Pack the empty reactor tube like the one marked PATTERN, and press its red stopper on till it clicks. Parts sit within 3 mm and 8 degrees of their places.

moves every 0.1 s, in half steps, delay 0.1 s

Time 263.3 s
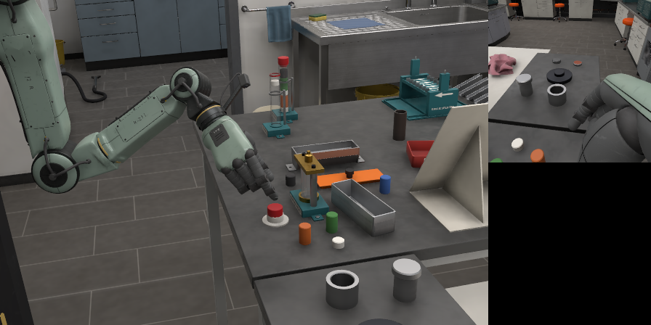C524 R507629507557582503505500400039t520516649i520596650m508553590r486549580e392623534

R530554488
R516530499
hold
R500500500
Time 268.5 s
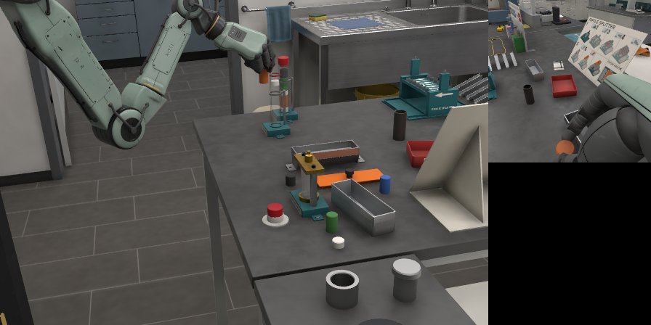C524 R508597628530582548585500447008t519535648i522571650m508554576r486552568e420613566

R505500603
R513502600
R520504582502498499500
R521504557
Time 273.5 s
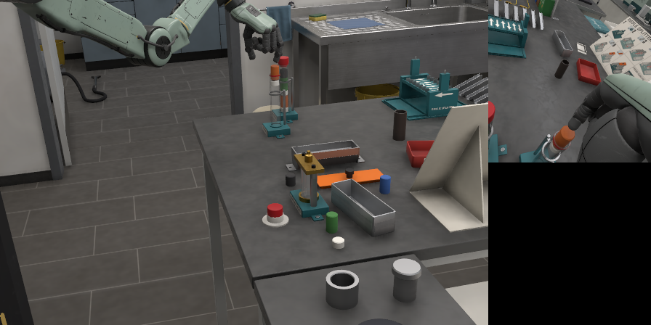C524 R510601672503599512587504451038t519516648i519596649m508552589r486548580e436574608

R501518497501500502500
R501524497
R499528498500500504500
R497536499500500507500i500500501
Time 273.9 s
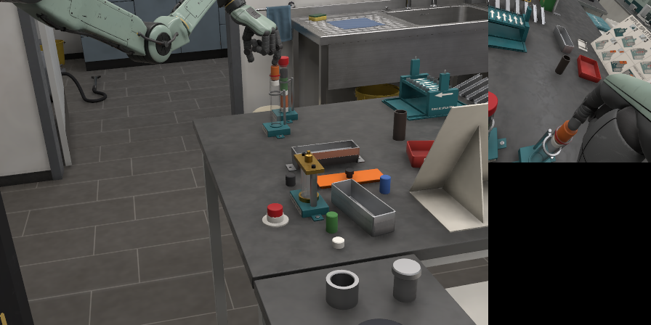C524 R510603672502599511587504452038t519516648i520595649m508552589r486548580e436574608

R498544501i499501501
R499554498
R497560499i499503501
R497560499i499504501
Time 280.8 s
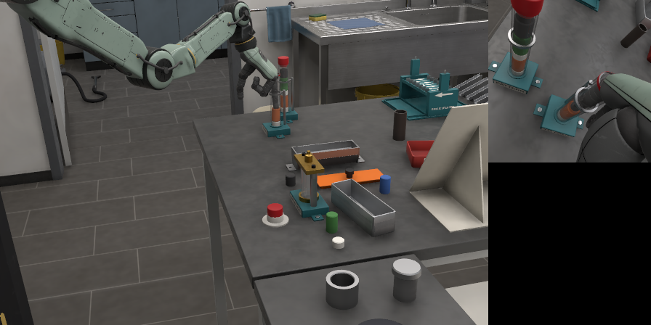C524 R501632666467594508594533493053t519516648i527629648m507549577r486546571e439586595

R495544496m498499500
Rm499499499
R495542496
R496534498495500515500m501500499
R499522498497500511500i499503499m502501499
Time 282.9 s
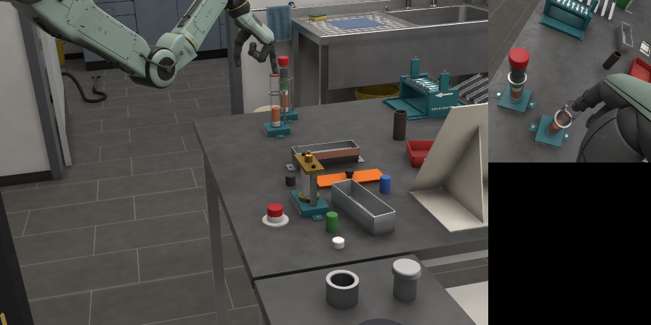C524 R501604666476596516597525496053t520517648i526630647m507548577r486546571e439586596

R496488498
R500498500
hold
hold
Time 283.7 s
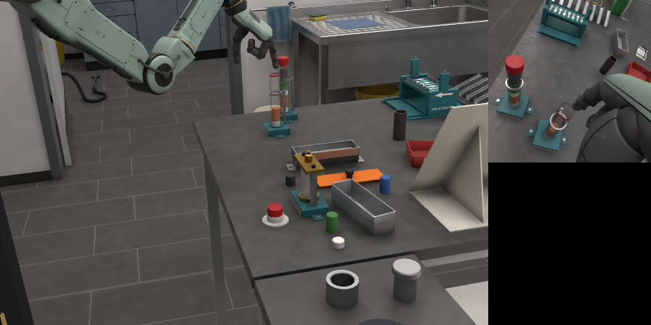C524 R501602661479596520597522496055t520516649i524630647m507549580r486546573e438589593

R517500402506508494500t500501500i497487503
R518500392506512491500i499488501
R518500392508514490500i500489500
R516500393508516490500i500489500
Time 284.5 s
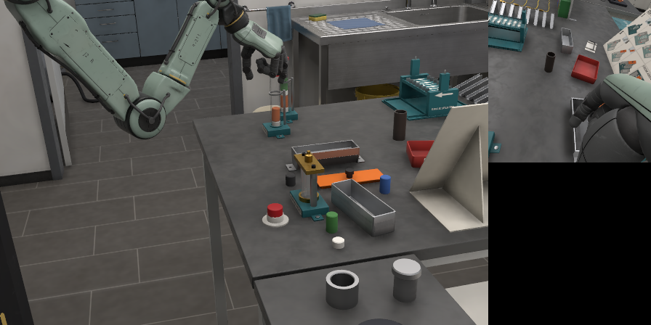C524 R509602616497594533597511478040t519516649i519600650m508552589r486549580e433607567

R519500394502518496500t500501500i500498500m500500501r500500501
R519500394504518495500t500502500i500495500m500500501r500500501
R519504394506520494500t499491500i499504500r500500501
R516506393505520492500t500495500i500501500
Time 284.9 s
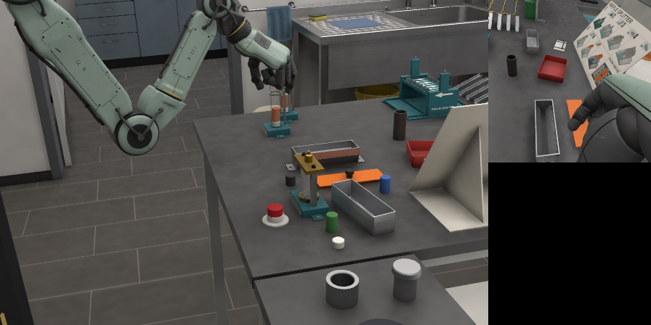C524 R514602593505593537593508465033t520521649i520594650m508552590r486549580e430612555

R516510393504518491500
R517516395506518491500
R517522398506518491500
R517526398506518491500
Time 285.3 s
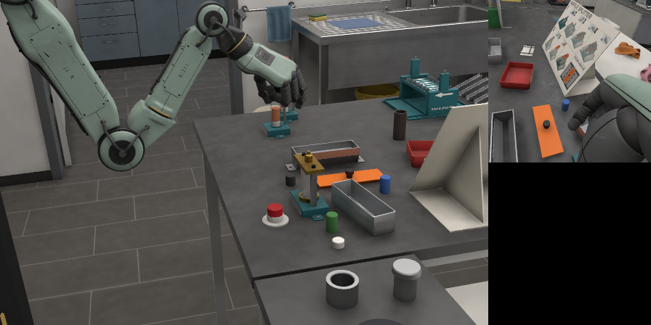C524 R518605569517590540588505452038t520517649i520595650m508552590r486549580e425616544

R517528398505520490500
R516530401505520490500
R516530401506518491500
R517530398506518491500
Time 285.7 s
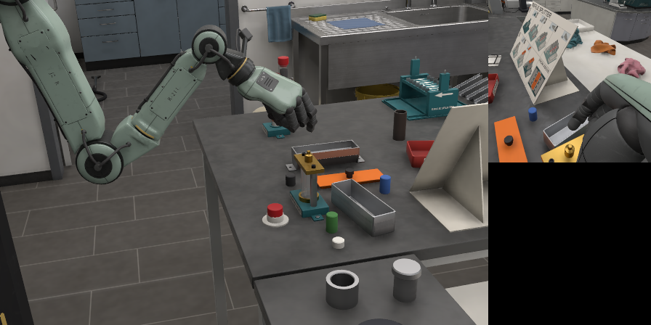C524 R522611546528586542580502441038t520517649i520595650m508552590r486549580e416619536

R517530398505520490500
R518530400505520490500
R516532401505520492500
R518530400505516492500
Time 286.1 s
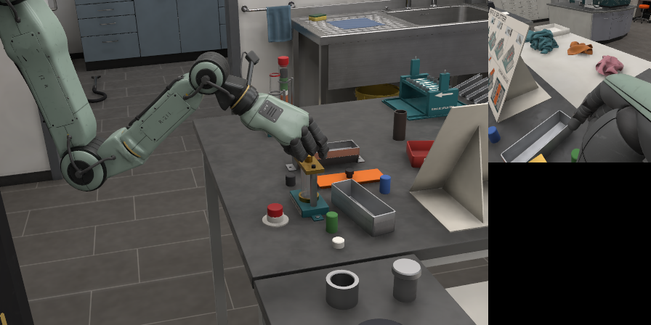C524 R527618520541581541570501429038t520517649i520595650m508552590r486549580e409621530

R518530400503514493500
R517540402501510494500
R515552411501506497500
R509570431
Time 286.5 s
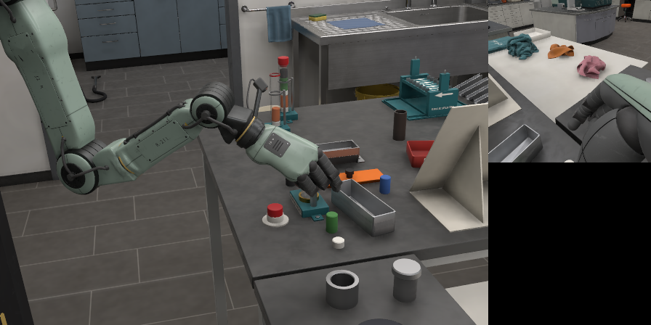C524 R531626501547579540565500424038t520517649i520595650m508552590r486549580e409621527

R501584452
R497582476
R494564494
R497534502
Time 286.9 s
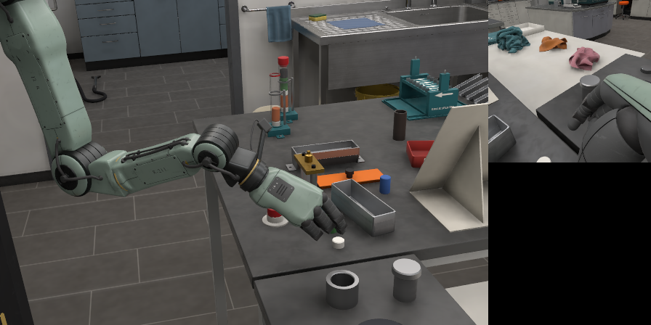C524 R531642491547579540565500424038t520517649i520595650m508552590r486549580e407621526

R499512503
hold
R500500500
R502500503t500502500i500498500
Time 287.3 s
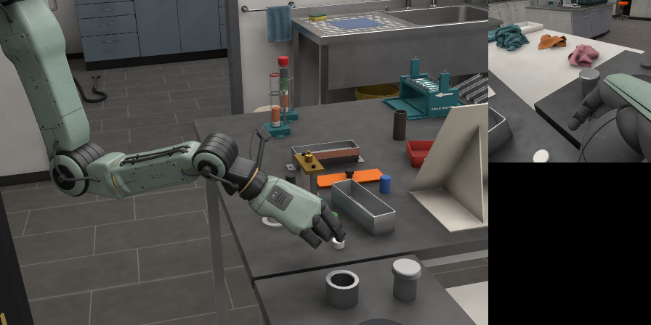C524 R531645492547579540565500424038t520517649i520595650m508552590r486549580e406621526

R516510514t500506500i500495500
R530522526
R535532530i500495500
R533538527t500503500i500495500
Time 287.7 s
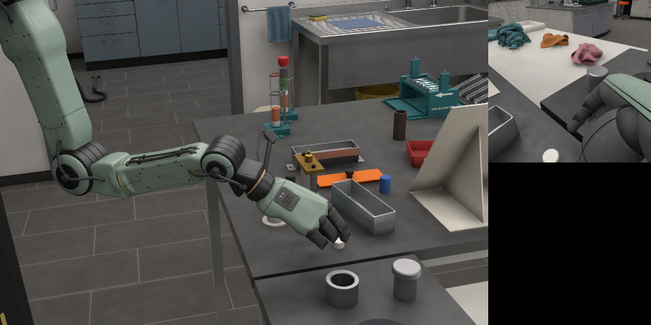C524 R535649495547579540565500424031t520522649i520591650m508552590r486549580e407621526

R521536518t500503500i500495500
R508530509t500503500i500495500
R501516502t500504500i500495500
Rt500504500i500495500
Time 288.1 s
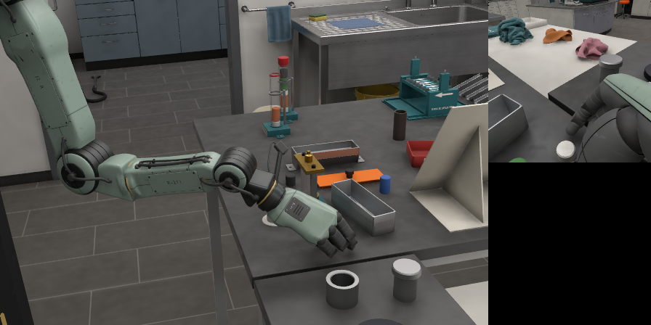C524 R539656499547579540565500424025t520525649i520586650m508552590r486549580e409621527

R500500500t500504500i500495500
Rt500504500i500495500
Rt500504500i501495500
Rt500504500i501495500
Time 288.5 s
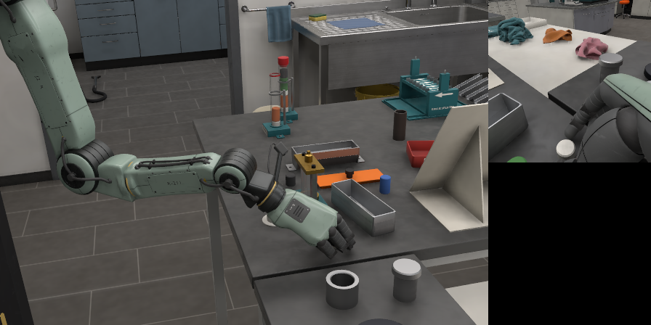C524 R539656499547579539565500424017t520530649i520580650m508552590r486549580e409621527

Rt500504500i501495500
Rt500504500i500495500
Rt500505500i500495500
Rt500501500i500499500
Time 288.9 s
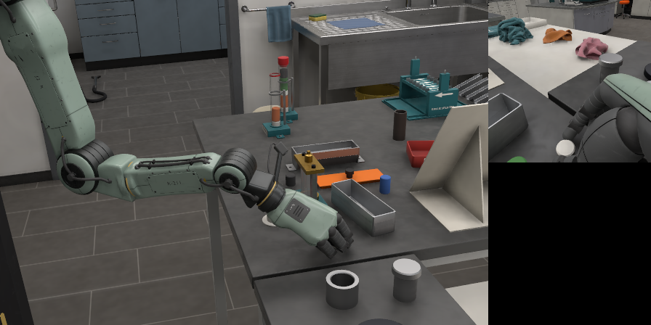C524 R539656499547579539565500424011t520533649i521575650m508552590r486549580e409621527

Rt500507498i501493498m500500498r500500499
R500496500t501514496i502487495m500499496r500500496
R500478500t501518495i502483494
R498452501m500500496r500500496
R495426508t502518495i503483495m500500496r500500497
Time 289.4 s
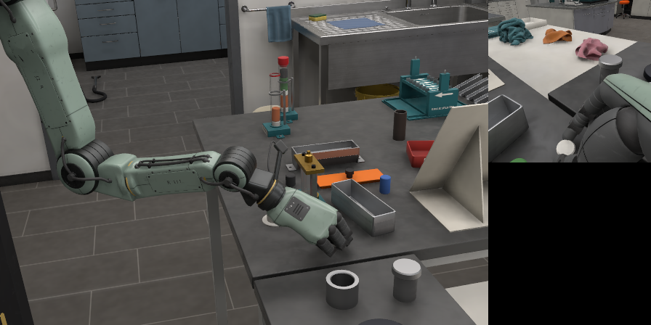C524 R539654499547579539564500424008t520535649i521573650m508552587r486549577e409621527

R493410519m500500496r500500497
R487408536m500500496r500501497
R479416553m500500496r500501497
R471430567500496500500
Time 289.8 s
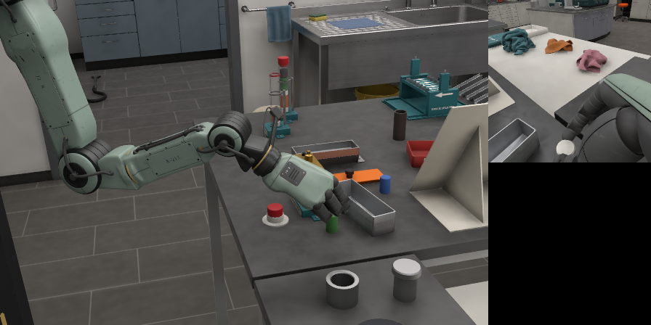C524 R537633504547579539564499423008t519535649i522573650m508552581r486549572e410621528

R467444579502492499500m500500496r500501497
R465454588503490501500
R463462591501486502500
R463464591500486500500m500502498r500501498
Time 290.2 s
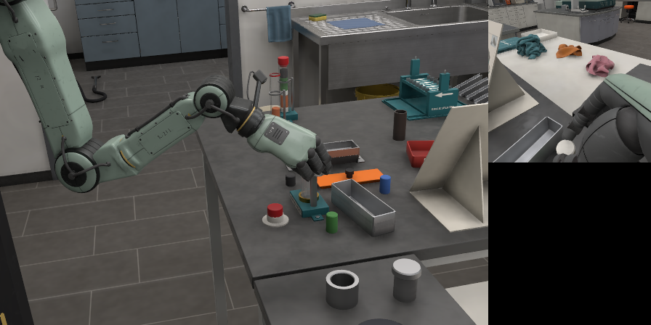C524 R530622520546579541567499426008t519535649i522573650m508552577r486550569e407621531

R464464590500486500500
R463464591501486502500
R463464591503484501500
R464464590503484501500
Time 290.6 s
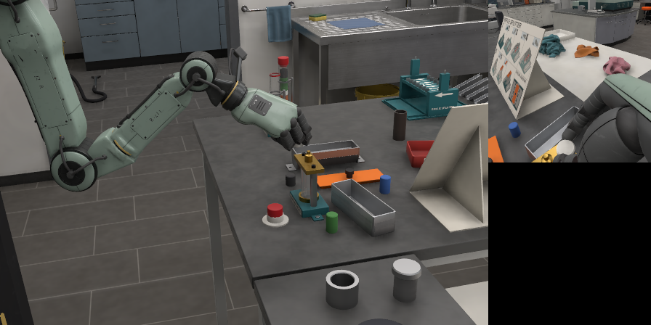C524 R522614540542579545574499433009t519535649i522573650m508554576r486551568e403622534

R465464592501486502500
R469468594501486502500
R474474599501486502500
R479480603501484502500
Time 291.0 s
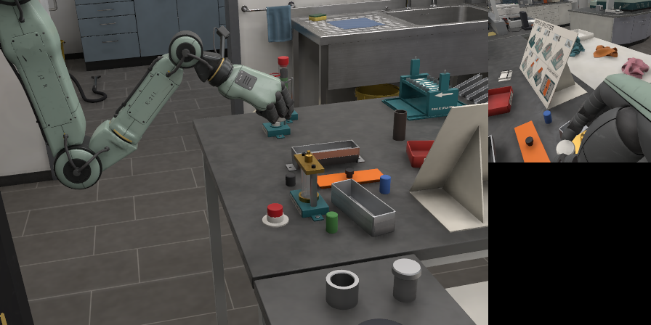C524 R514606560537579549580499440009t519535649i522573650m508554576r486551568e403622537

R483484602500484500500
R491490602500486500500
R498496603503486501500
R501500603503486501500
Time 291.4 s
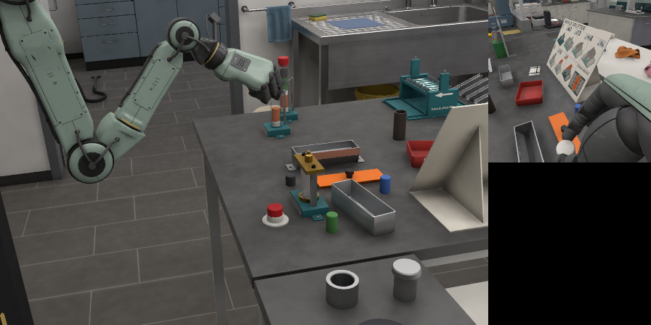C524 R510603583532579552586499449009t519535649i522573650m508554576r486551568e408621542

R501500603500486500500
R501502603500486500500
R502502602503488501500
R503500604503488501500
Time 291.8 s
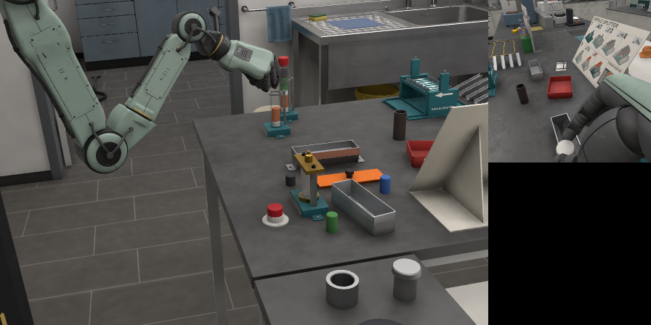C524 R510603609525579556591499459009t519535649i522573650m508554576r486551568e414618552

R502500602500488500500
R503502604500490500500
R507502602502494499500
R511504601
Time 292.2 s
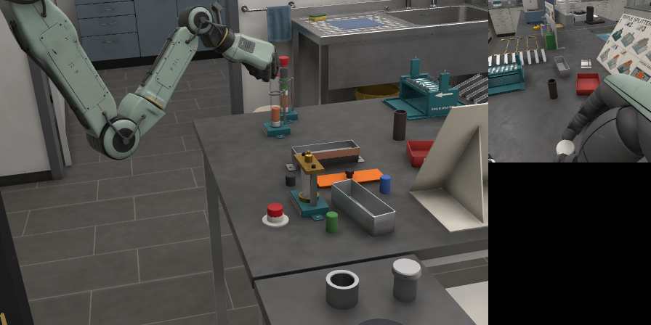C524 R510603630521579557594500466009t519535649i522573650m508554576r486551568e418615560

R515504599
R516504579
R514504557
R509502530
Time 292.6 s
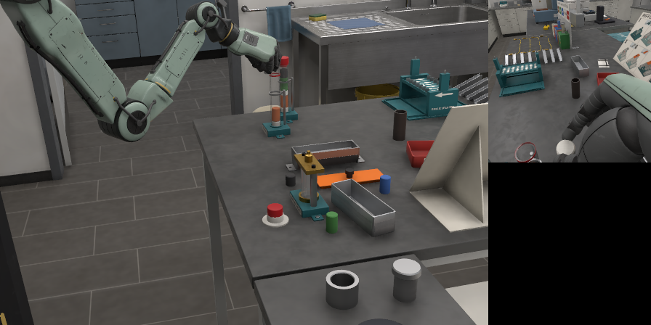C524 R513604651521579558594500467009t519535649i522573650m508554576r486551568e423609572

R504500507
hold
hold
R509502523
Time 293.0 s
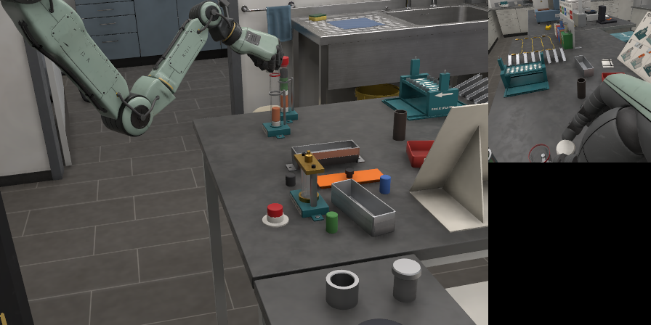C524 R514605655521579558594500467009t519535649i522573650m508554576r486551568e424608574

R519508545t503518495
R520512547
R516516537501500502500
R508516521
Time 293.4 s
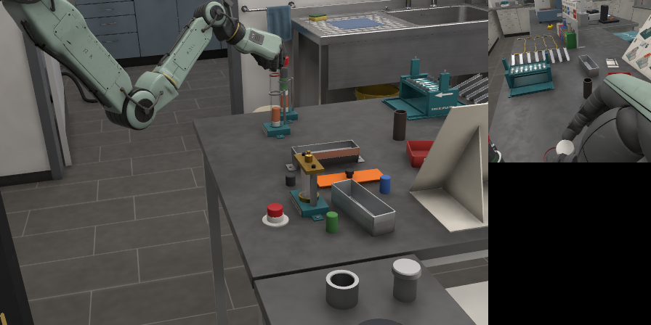C524 R517606662521579558594500467009t520535649i522573650m508554576r486551568e427605579

R503514508
R499512503
R500512500
R500512500
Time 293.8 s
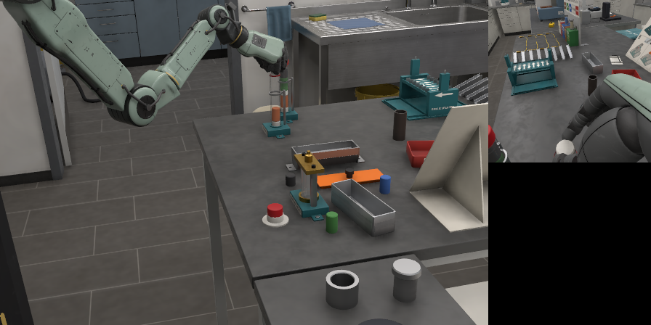C524 R518609666520579558594500467009t520535649i522573650m508554576r486551568e427604580

R500510500498500501500
R500510500
hold
hold
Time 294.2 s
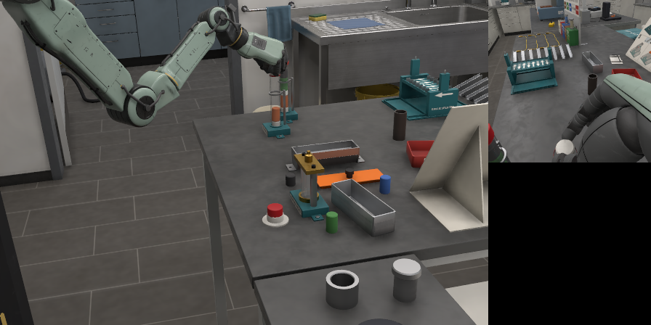C524 R518610665520579558594500467009t521535649i522573650m508554576r486551568e427604579

R500504500500500500500t501509498i501492498
R500500500t501500500i500499500
Rt500499500i500501500
hold
Rt500499500i500501500
R500498500
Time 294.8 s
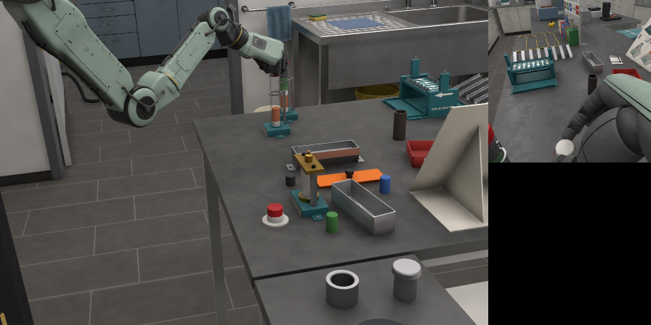C524 R518610665520579558594500467012t521533649i522575650m508554576r486551568e427604579

R500482500t500495500i499505500m500500501r500500501
R500468500498500501500t499492500i498511499m500500502r500498506
R496468505489500505500t499490500i498514499m500498508r500499506
R489478509479498508500t499489500i499513500m500500507r500499506
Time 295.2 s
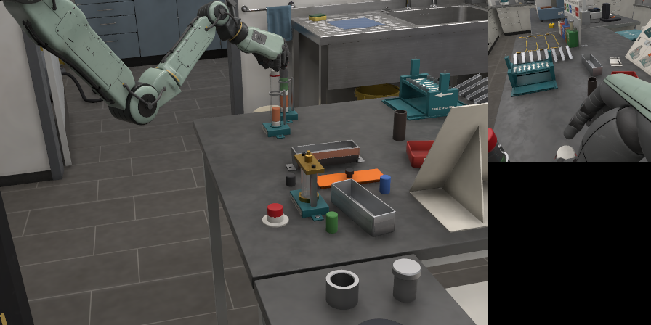C524 R518606665520580557594500467021t520527649i521582650m508554577r486550571e428603581

R484488512474498511500t499489500i499511500m500500507r500499506
R484494512470500512500t500493500m500500507r500499506
R487496513470500512500t500497500r500499504
R487498513471500513500m500499504
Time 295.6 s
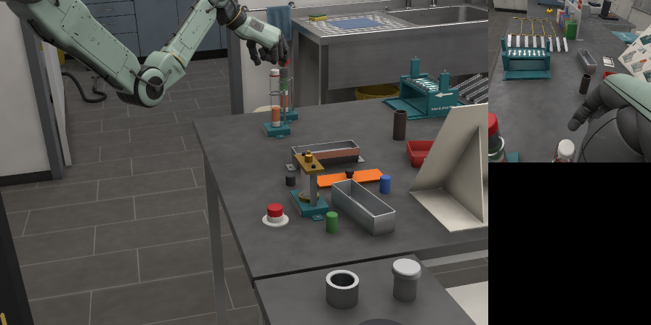C524 R515604667512591539595501467038t519516649i519595650m508553587r486549578e431595590

R486498511471500513500r500500501
R484498512471498511500
R481500512475498509500
R480500510479500508500
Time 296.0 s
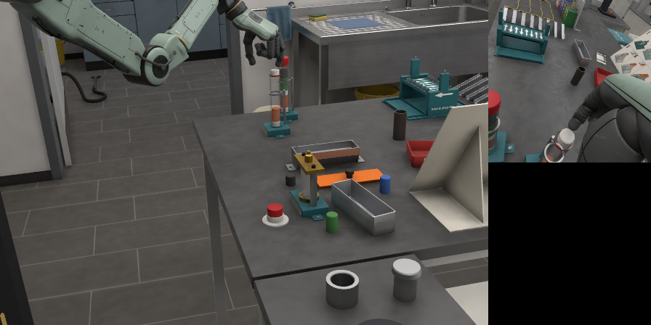C524 R511604669503598518595503468038t519516649i519595650m508552589r486549580e434585599

R488500507489500505500
R497500502497500502500
hold
hold
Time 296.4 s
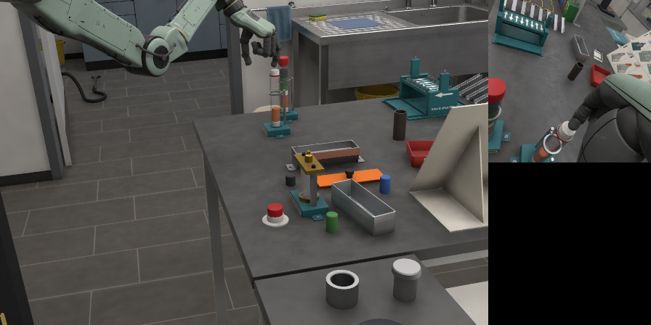C524 R508604670500599511594504467038t519516649i519595650m508552589r486549580e435580604

hold
hold
hold
R501502502
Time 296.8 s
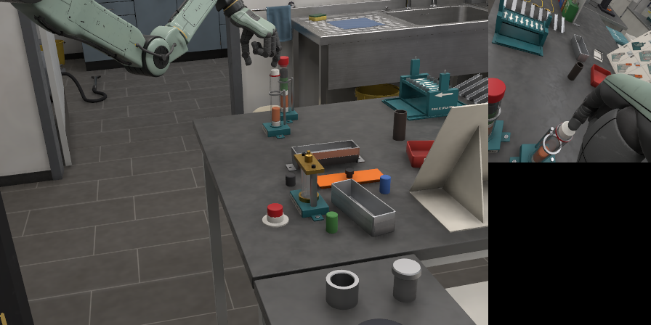C524 R508604670500599511594504467038t519516649i519595650m508552589r486549580e435580604

hold
hold
hold
R502506499
R502514499
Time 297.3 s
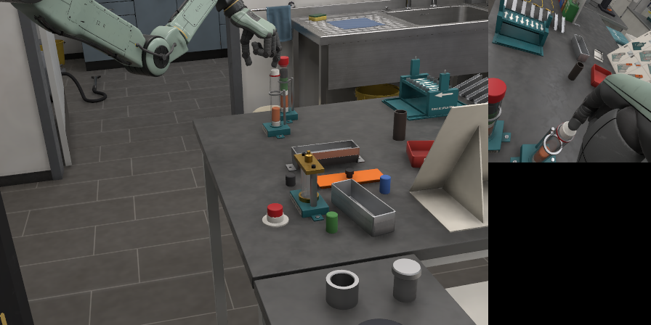C524 R509605670500599511594504467038t519516649i519595650m508552589r486549580e435580604

R502516499
R500514500501500502500
R500518500
R500522500499500503500
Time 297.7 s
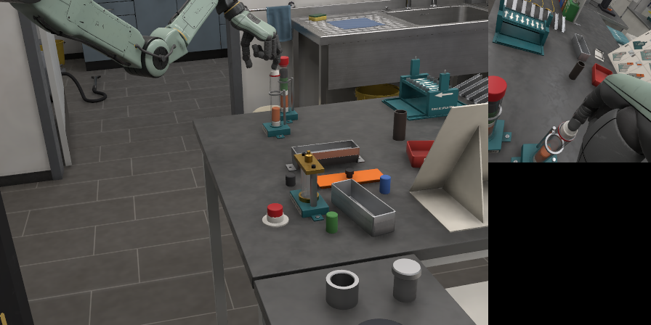C524 R509607670500599512594504467037t519516649i520593649m508552589r486549580e434581603

R502522499499500506500i500504501
R499526498i500505501
R500532500i500506501
R500538500i500507501
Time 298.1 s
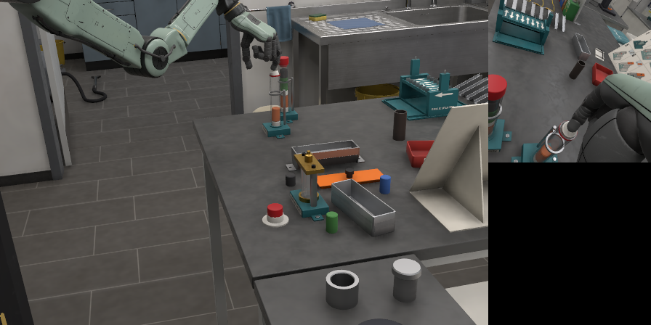C524 R509607670500599512594503467037t519516649i520592649m508552589r486549580e435581603

R500544500i500508501
R500550500
R502558499i499510501
R503564501
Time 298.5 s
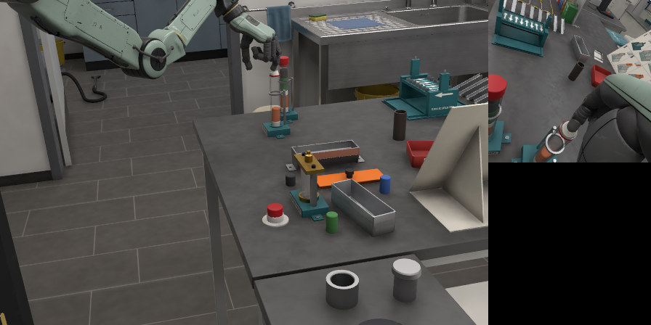C524 R509608670503599512594501467036t519516649i520591649m508552589r486549580e434582603

R501562502i499511501
R503532501
Ri500505501
hold
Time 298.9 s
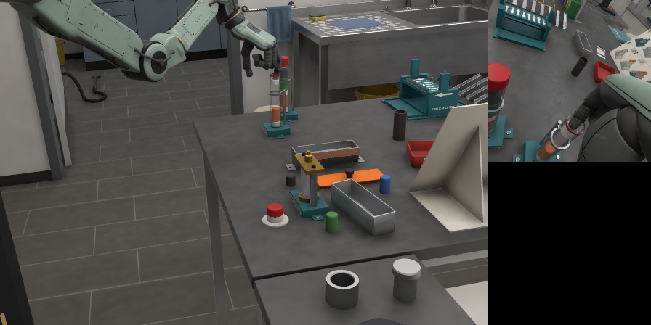C524 R509613670501599511594503467040t519516649i519598650m508552589r486549580e433583602

R503518498i500503501
R504506500500500504500i500502500
R502492499499500503500i500502500
R502472499i500501499
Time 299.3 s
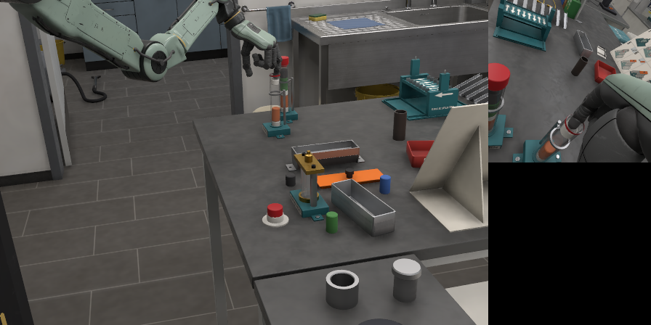C524 R509613670500599511594503467040t519516649i519598651m508552589r486549580e434583602

R502454496
R504452472i500498500
R507460444i500497500
R510482418502502499500i500497500
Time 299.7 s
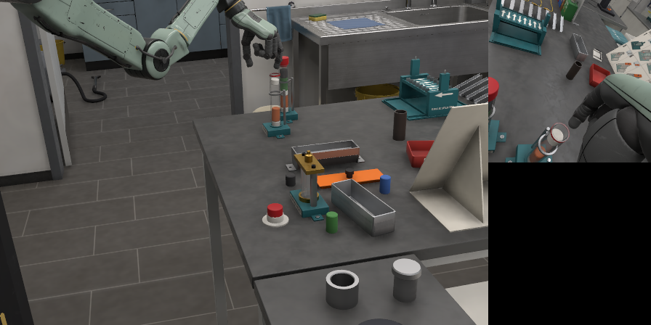C524 R509604666500599511594504467040t519516649i519598650m508552589r486549580e435582602

R513500403503506498500
R513510396504510495500
R512514394507512493500
R510516395507514493500
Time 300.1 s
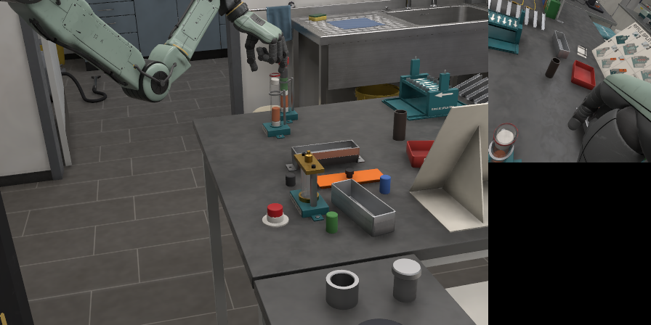C524 R513604642505599516592502461039t519516649i520596650m508552589r486549580e434596587

R510516395506516491500
R513516396508518490500
R513514396509518492500
R513514396509516492500
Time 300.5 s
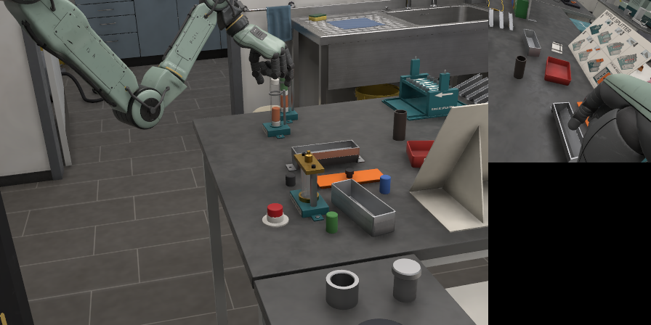C524 R515607621513597521587499451039t519516649i520596650m508552589r486549580e431604576

R511514397508516490500
R509516398506516491500
R511514397506516491500
R511514397508518490500
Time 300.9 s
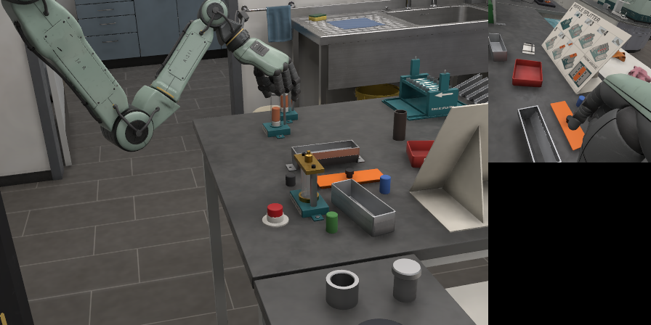C524 R518609598522594526581497441039t519516649i520596650m508552589r486549580e426612562

R512514398509518492500
R512514398509516492500
R511514397508516490500
R511516397508518490500
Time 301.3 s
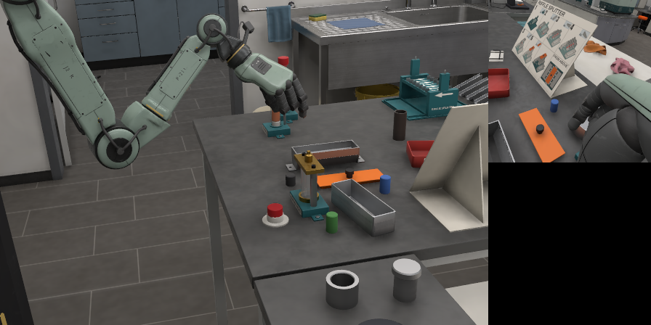C524 R522612575531590529572497431039t519516649i520596650m508552589r486549580e420617550

R510514399508518490500
R510514399508516490500
R512514398508516490500
R512514398508518490500
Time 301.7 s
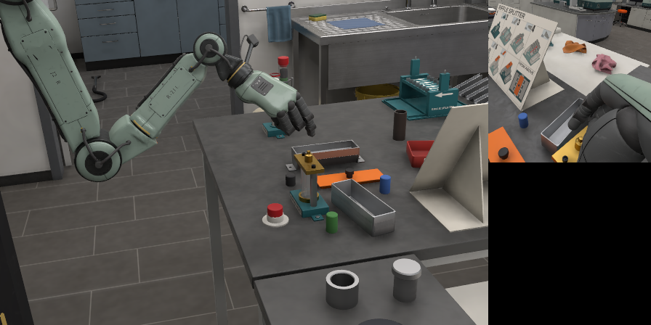C524 R524615552541585531563498422039t519516649i520596650m508552589r486549580e412620540

R511514397508518490500
R512514398506514491500
R510516399506512494500
R510526402504510495500
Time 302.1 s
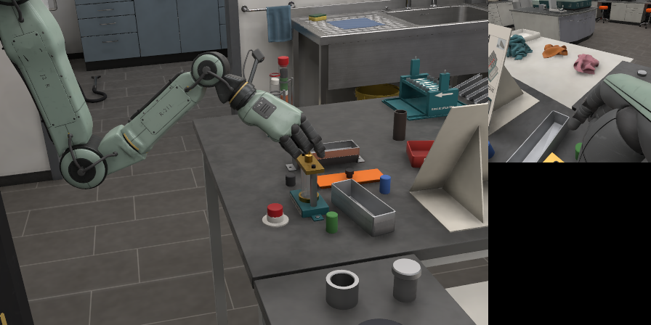C524 R528618529550580532554500416039t519516649i520596650m508552589r486549580e407621535

R509538408502508496500
R504560427
R499578449
R494578475
